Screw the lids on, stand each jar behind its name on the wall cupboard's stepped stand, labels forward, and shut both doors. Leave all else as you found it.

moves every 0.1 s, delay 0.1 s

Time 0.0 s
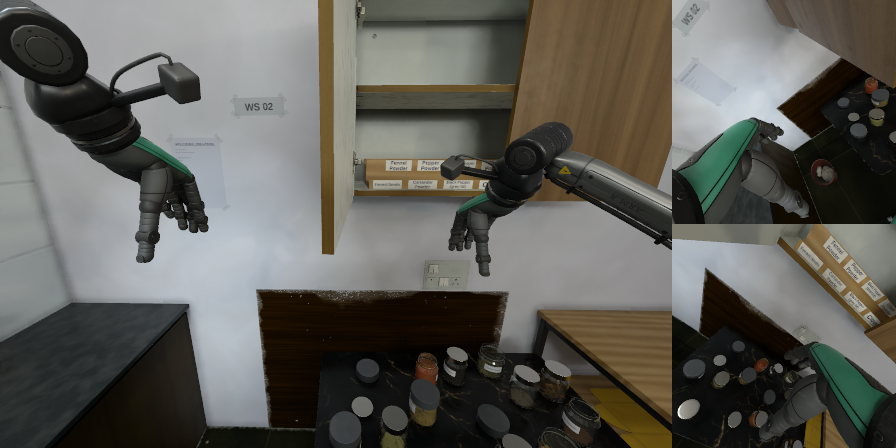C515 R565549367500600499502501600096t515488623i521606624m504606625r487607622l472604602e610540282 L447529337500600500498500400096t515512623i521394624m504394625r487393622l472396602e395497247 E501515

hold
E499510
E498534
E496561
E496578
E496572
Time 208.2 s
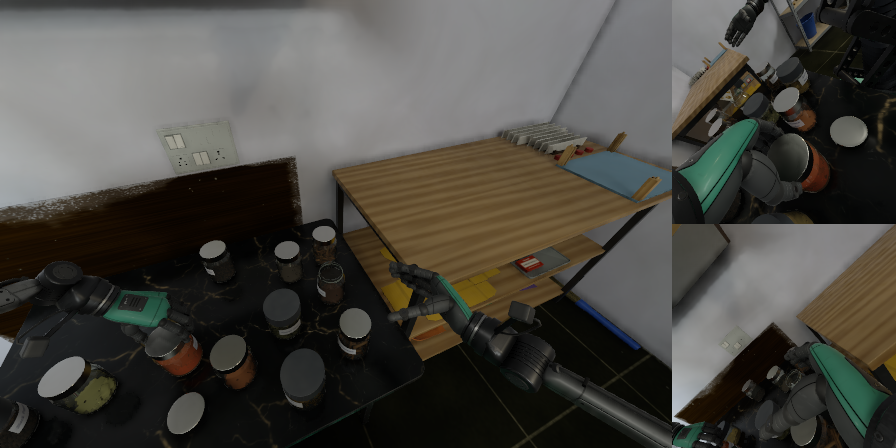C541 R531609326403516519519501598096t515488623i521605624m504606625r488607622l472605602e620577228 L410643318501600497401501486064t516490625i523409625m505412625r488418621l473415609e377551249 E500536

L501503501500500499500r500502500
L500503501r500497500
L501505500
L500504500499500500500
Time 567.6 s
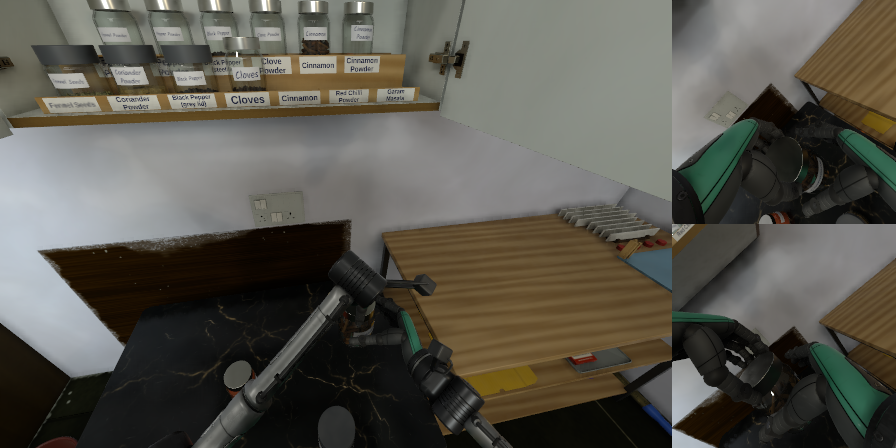C536 R517627339412523542543500590096t515486622i521608623m504608625r487609621l472606601e590605223 L516617339500600500492500400065t515491625i521410625m504410625r487417622l472416609e454605266 E500536

R495499502
hold
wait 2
Rt500506502i500493502m500494501r500494501l500495503
Rt500512502i500487502m500489501r500488501l500491505
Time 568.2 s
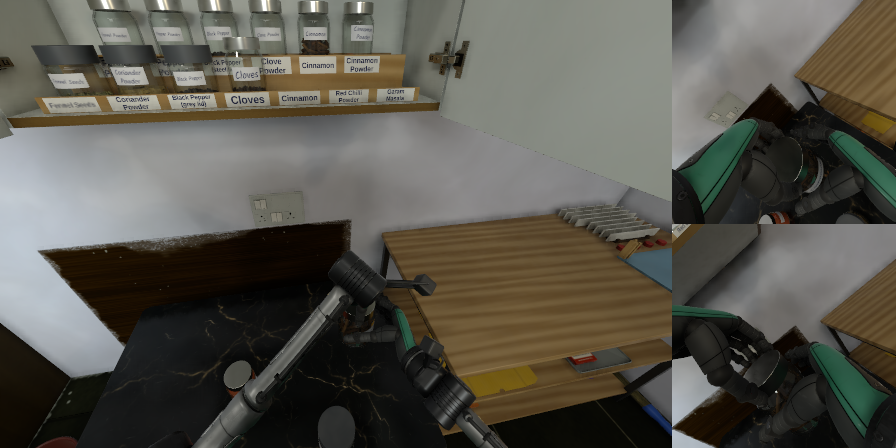C536 R515627340412523542543500590096t515486622i521608624m504608625r487608621l472605602e588606225 L516617339500600500492500400065t515491625i521410625m504410625r487417622l472416609e454605266 E500536

Rt500512501m500489500r500489501l500491505
Rt500510500i500491500m500488500r500488500l500490504
Rt500510500i500490500m500488500r500489500l500490503 Lt500456488m501518498
Rt500501500i500498500m500497500r500494500l500494502
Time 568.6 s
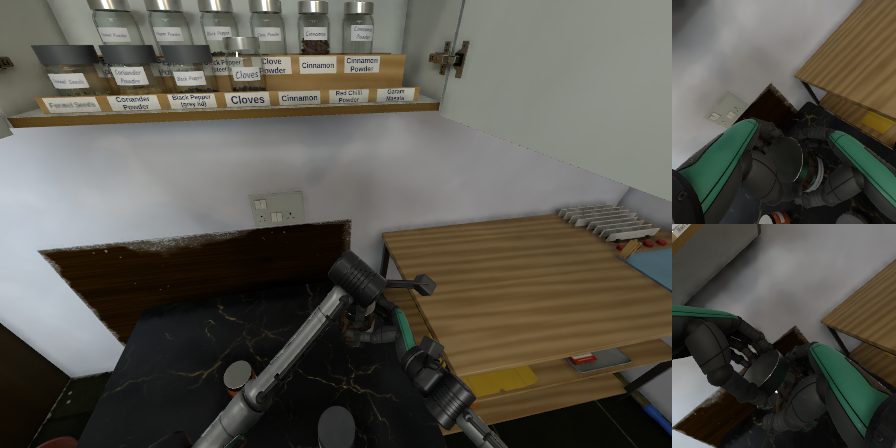C536 R515627339412523542543500590078t515500624i521593625m504593625r488592622l472592608e588606225 L516617339500600500492500400065t515491625i521410625m504410625r487417622l472416609e454605266 E500536

Rt500518501i499494501m500498500l500501500
Rt501537498i499485501m500494500r500497500
Rt503550492i499477499m500489499r500495500
Ri500476499m500488499r500494500
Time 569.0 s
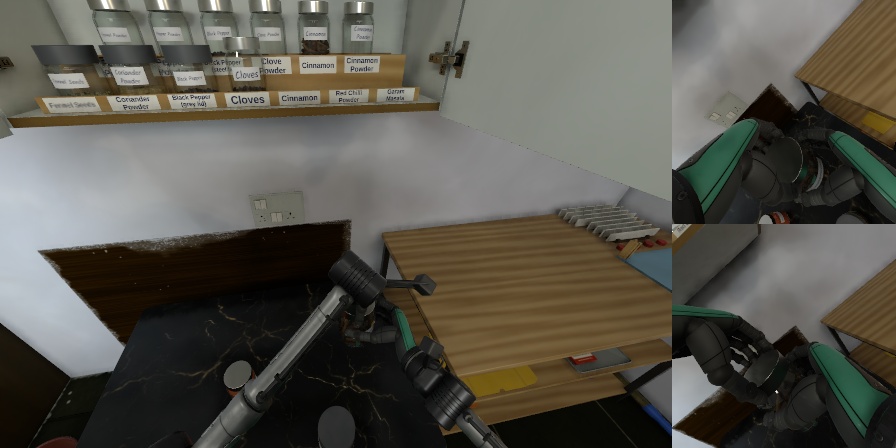C536 R515627339412523542543500590075t515502625i521592626m504592625r487590622l472591608e588606225 L516617339500600501492501400065t514491625i521411625m504410625r487417622l472416609e454605266 E500536

Rt503547491i500475499m500487499l500499501
hold
hold
Rr501493500 B501503505
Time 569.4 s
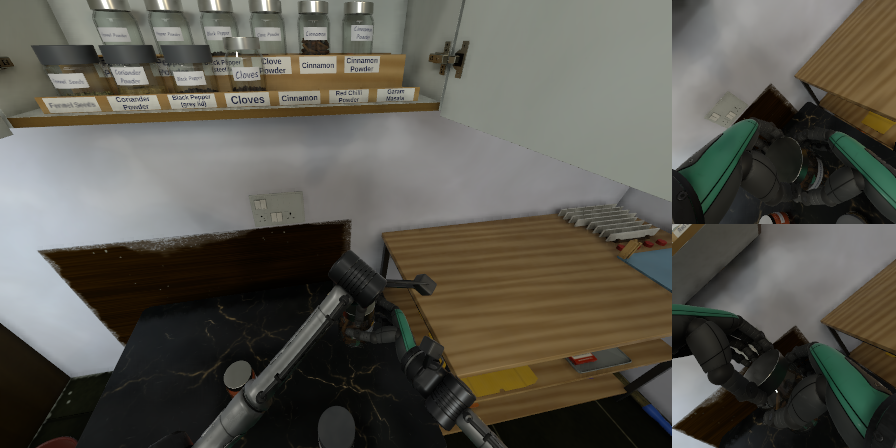C536 R515627339412523542543500590074t515503625i521591626m504592625r487590622l472589609e588606225 L516617339500600501492501400065t514491625i521411625m504410625r487417622l472416609e454605266 E500536

Lt503456488 B503512519
B506524537
B509533551
L492499501499500499500 B510535555
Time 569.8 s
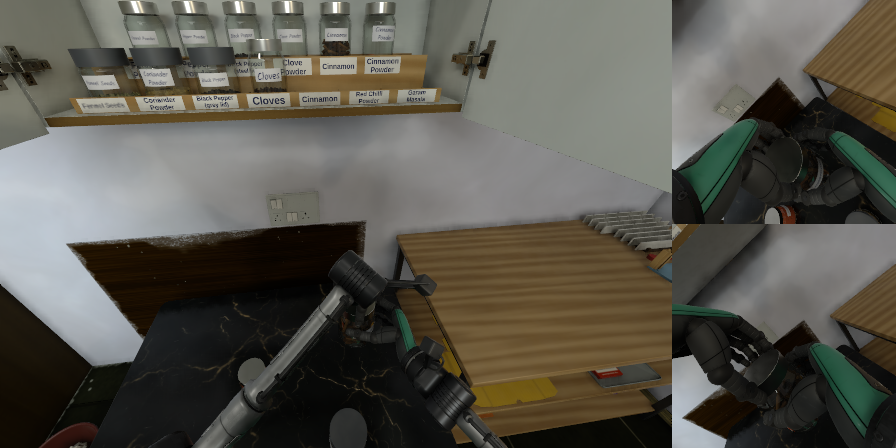C535 R514627340412522542543500590074t515503625i521591626m504592625r488590622l473588609e585606226 L515617340499600501492501400065t514491625i521411625m504410625r487417622l472416609e451605267 E500535

B508531548
L500499499 B505521533
R506498497501500501500
hold
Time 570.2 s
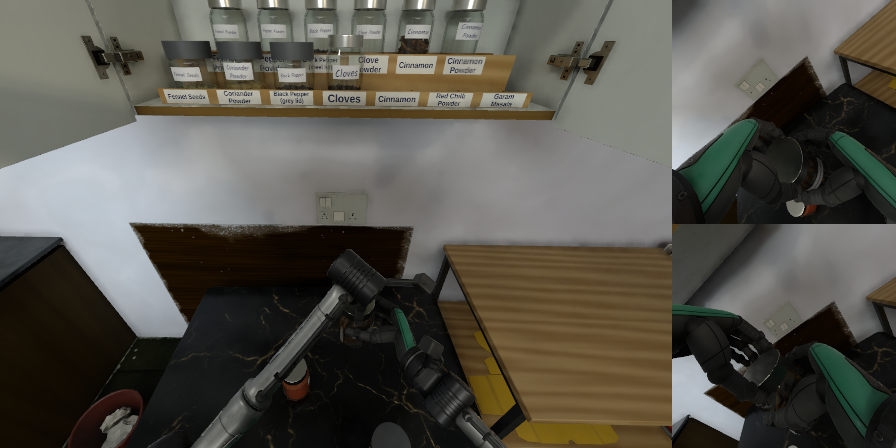C536 R516627339412524541543500590074t516503625i521591626m504592625r488590622l473588609e592606223 L517617339501600500492500400065t514491625i521411625m504410625r487417622l472416609e457605265 E500536

hold
hold
Rt501547491 Lt504456488
hold
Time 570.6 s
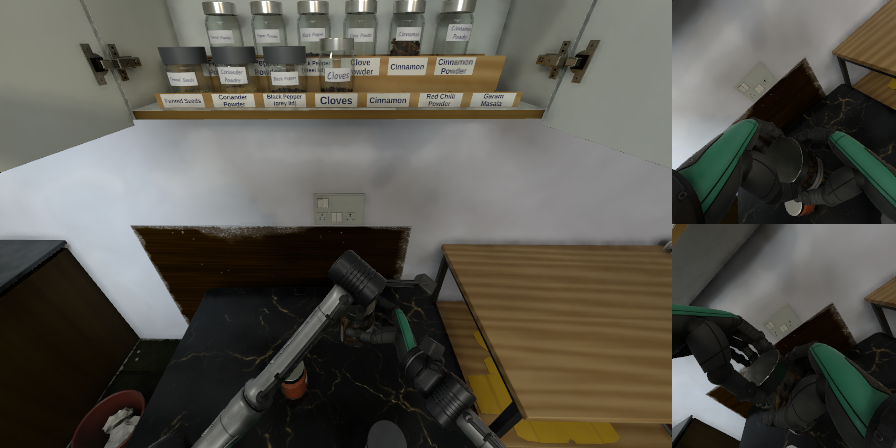C536 R515627339412522542543500590074t516503625i521591626m504592625r488590622l472589609e586606225 L515617340499600501492500400065t514491625i521411625m504410625r487417622l472416609e452605266 E500535

hold
R501499499
hold
hold
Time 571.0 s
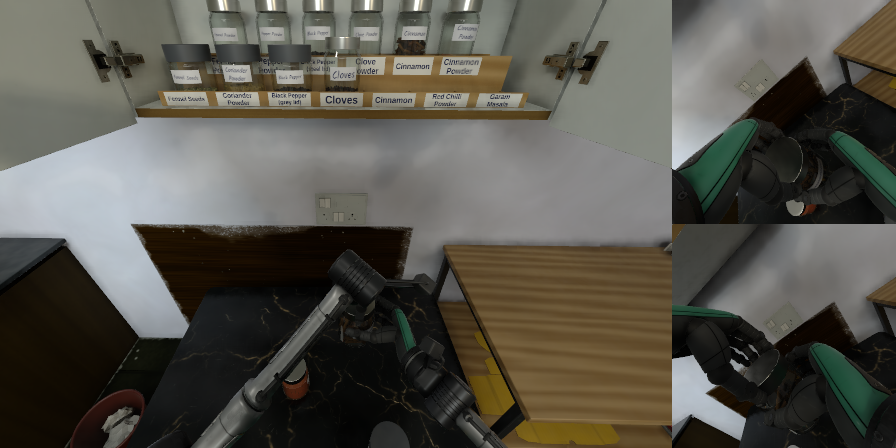C536 R515627339412523541542500591074t515503625i521591626m504592625r488590622l472589609e588606225 L516617339500600500492500400065t515491625i521411625m504410625r487417622l472416609e454605266 E500536

L500500500500500500500t503460491i498525498m501516498r501505499
Lt501481498i499511500m500507499r501502500
L498499500t500501500i500499500m500499500r500499500e496498505
Li500499500r500499500l500499500e495498506
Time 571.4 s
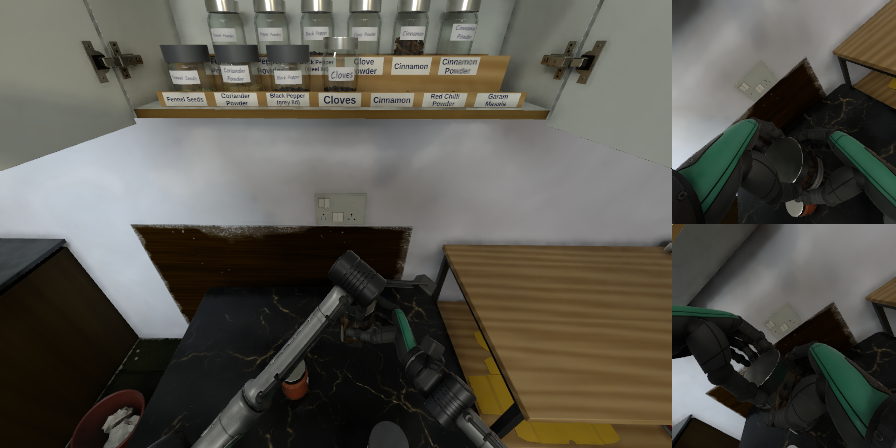C536 R515627339412523541542500591074t515503625i521591626m504592625r488590622l472589609e588606225 L516617339500600501492501400066t515492625i521410625m504409625r487417622l472416609e454605266 E500536

Lt500501500i500499500m500499500r500498500l500498500
Lt500501500i500498500m500498500r500498500l500497500
Lt500503499i500497500m500496500r500496500l501499500
L500499500t500511499i500490500m500491500r500490500l501494498
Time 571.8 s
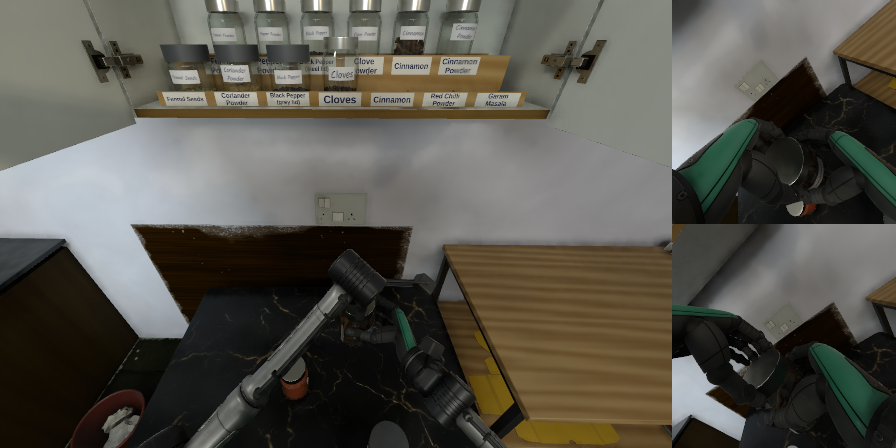C536 R515627339412523542543500590074t514503625i521591626m504592625r488590622l472589609e588606225 L516617339500600500492500400072t515494625i521407625m504407625r487414622l472413609e452605267 E500536

Lt500514500i500490500m500487500r500486500l500489496
Lt500514499i500487496m500486497r500488500l499488495
Lt500507499i500494497m500493498r500491500l499491496
R500499499 Li500497499m500499500l499494497
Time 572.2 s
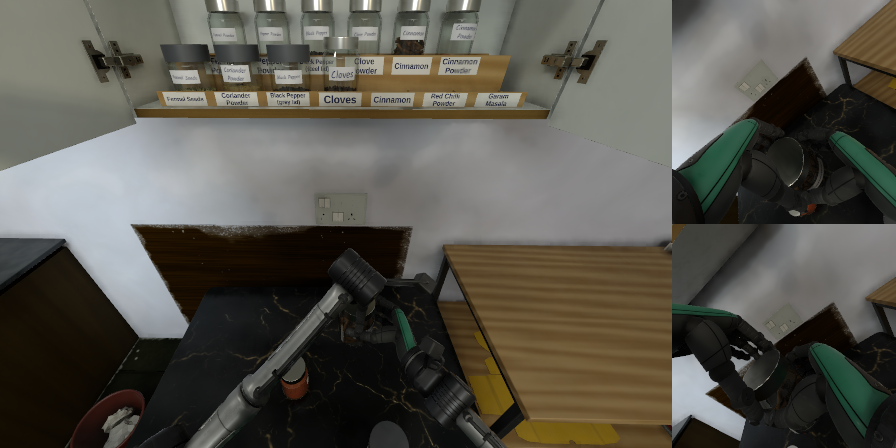C536 R515627339412523542543500590074t514503625i521591626m504592625r488590622l472589609e588606225 L516616339500600500492500400096t515510624i521395625m504392624r487399622l472401605e452604267 E500536

Li500499500m500503502
Lt500499500i500501500m500504501
Le495498504
L500499500m500502500
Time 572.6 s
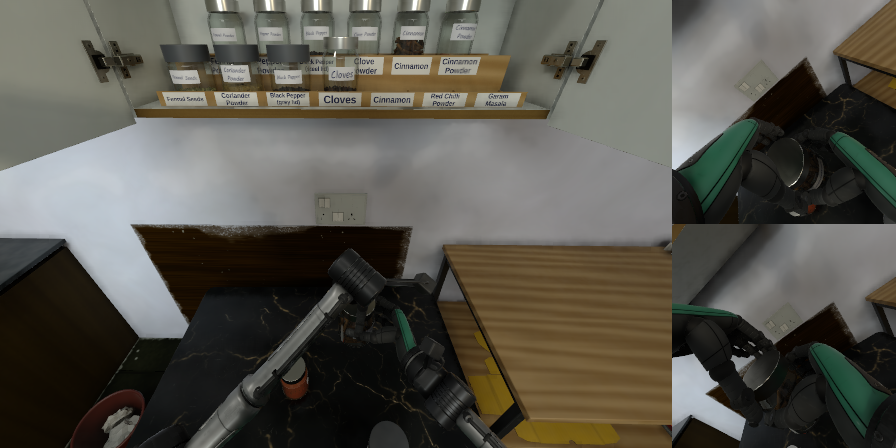C536 R515627339412523542543500590074t514503625i521591626m504592625r488590622l472589609e588606225 L516617339500600500492500400096t515510623i521396625m504394625r487396622l472397603e452604268 E500536

Le493496507
Rt504546491r500493500 L500495500e493495509
L499490500e493494511
L495482500e490491514
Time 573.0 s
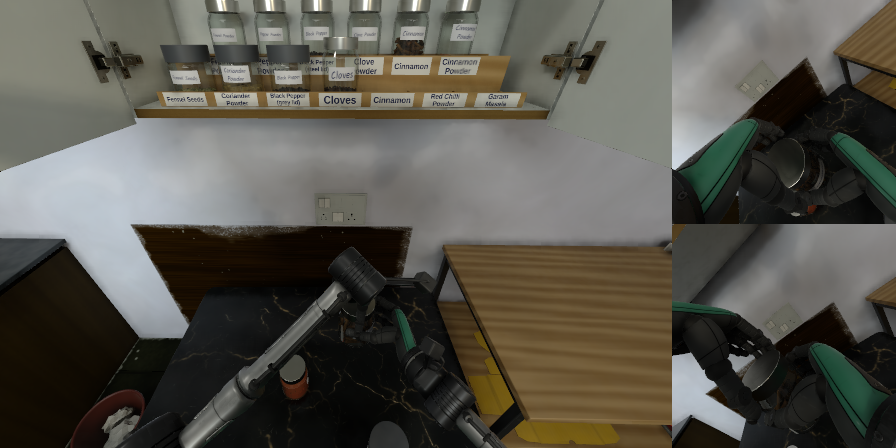C536 R515627339412523542543500590074t514503625i521591626m504592625r487590622l472589609e588606225 L516615339500600500492500400096t515510623i521396625m504396625r487396622l472397603e450603270 E500536

L488476502e482487520
R501494501 L477477504500501500500e475488516
R502488504500501499500 L466485506500502500500e471494505
R505475508501503499500 L458501508500502499500e466501492
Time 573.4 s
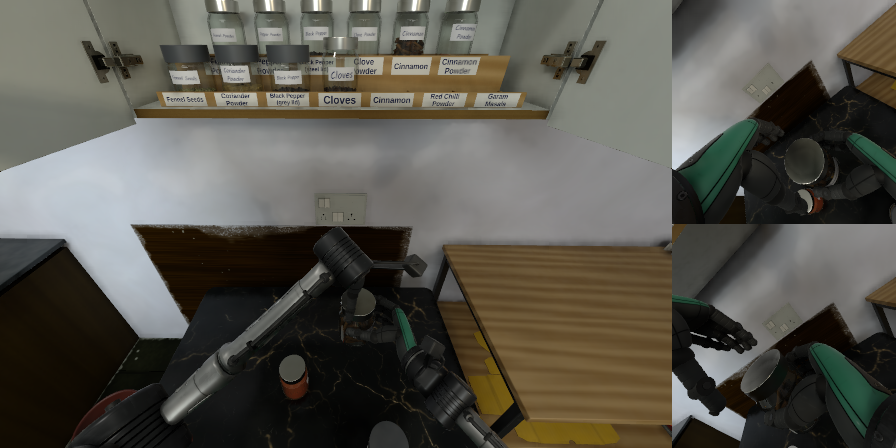C536 R515626340412523542543500590074t515503625i521592626m504592625r487590622l472589609e588606225 L509607341499600501491501400096t515510623i521396625m504396625r487396622l472397603e443599277 E500536

R508463511502505499500 L454520509500503499500
R511451515502507499500 L457539507500504500500
R512443518501509499500 L464550505500504500500
R514439519501509499500e510495523 L471558503500504500500
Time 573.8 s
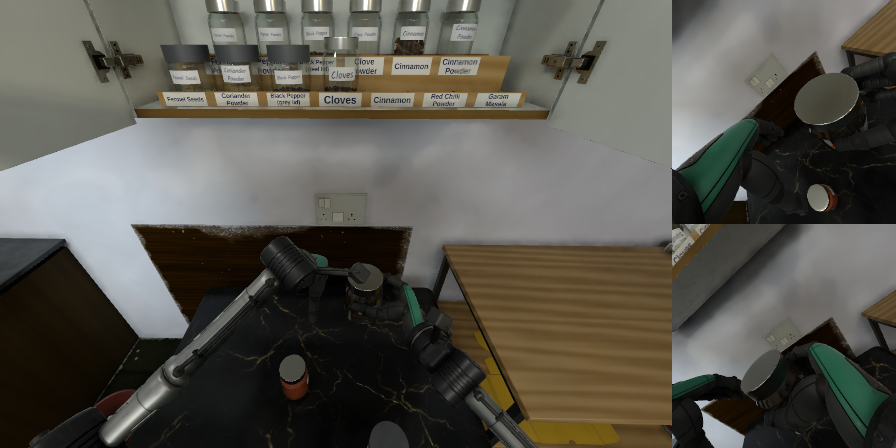C536 R519610345416523549550497587074t515503625i521592626m504592625r487590622l472589609e592604228 L492618344500600501486501401096t515510623i521396625m504396625r487396622l472397603e428600271 E500536

R515438519501509500500e509495528 L476562501500504501500
R516438518501509500500e506495531 L479564500500504501500
R516438517500510500500e502495533 L481565498500505500500
R516437517500509500500e499494537 L482565497500505500500
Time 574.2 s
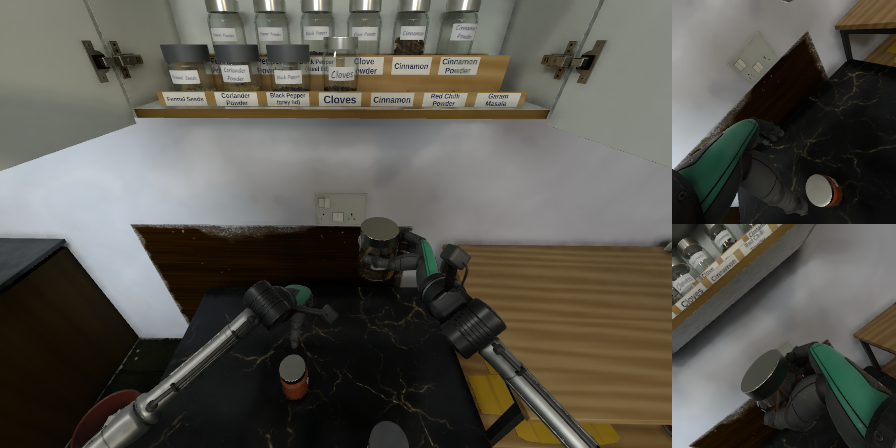C536 R526585353424524560561496579074t515503625i521592626m504592625r487590622l472589609e595603239 L482643345499600500480500402096t515510623i521396625m504396625r487396622l472397603e419602260 E500536

R516437516500509500500e497492540 L483565496500504500500
R517438515501509500500e495490543 L484561496500503500500
R517437515501509500500e493487545 L486553496501503499500
R517438515501509501500e491483547 L490540497501503499500
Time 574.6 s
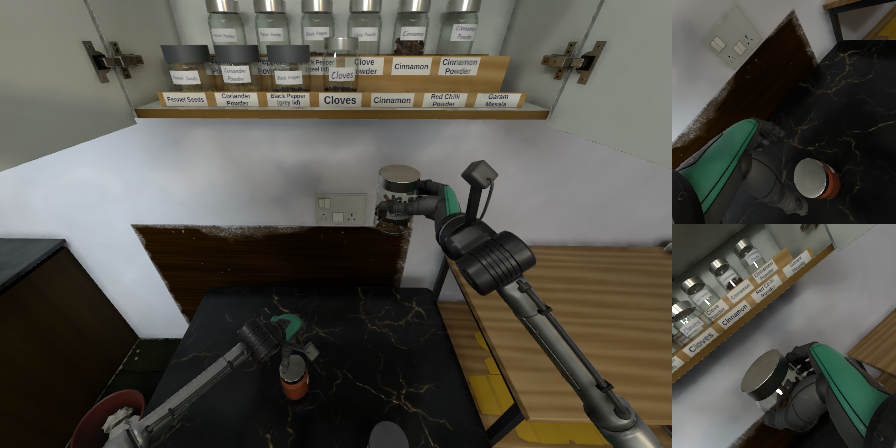C536 R533559361432524569571496571074t515503625i521592626m504592625r487590622l472589609e594599255 L475669343500600499474499403096t515510623i521396625m504396625r487396622l472397603e417603255 E500536

R518437515501510501500e490478548 L493526497
R518438515500509500500e489473548 L497514498500501500500
R518438515500509500500e489468547 L499505499
R517439517500509500500e489463544
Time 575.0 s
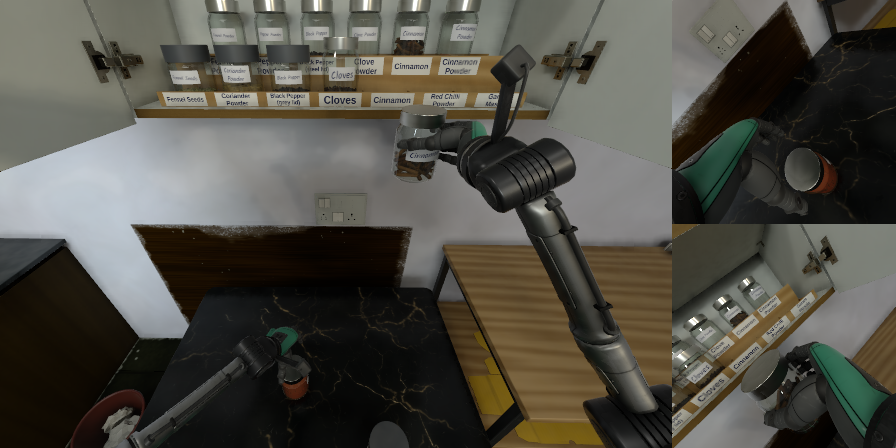C536 R541534367441524577579497561074t515503625i521592626m504592625r487590622l472589609e590591275 L473680342500600500472500404096t515510623i521396625m504396625r487396622l472397603e418604254 E500536

R517441520501509500500e488460540
R515446526501507500500e488460534
R513455531501506500500e488463528
R509467533501504500500e488469521
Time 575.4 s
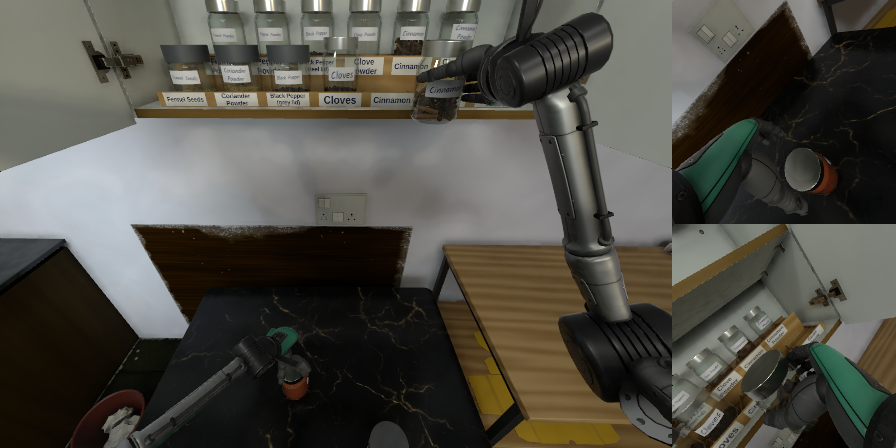C536 R548511378450524583585496552074t515503625i521592626m504592625r487590622l472589609e585575291 L473679342500600500472500404096t515510623i521396625m504396625r487396622l472397603e418604254 E500536

R506478533501503500500e489476515
R503488527e492484509
R501495518
R501498509
